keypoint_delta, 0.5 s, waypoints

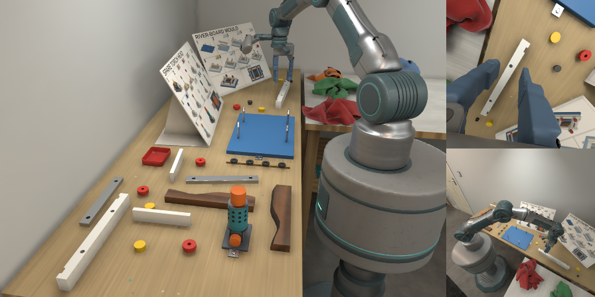R 230 489 1520, 1 100 -7, -100 1 3, 39. Base. Camera 598, 0 48 88, 100 0 0

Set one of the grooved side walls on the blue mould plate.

R525541554494500502508500529 B500499500
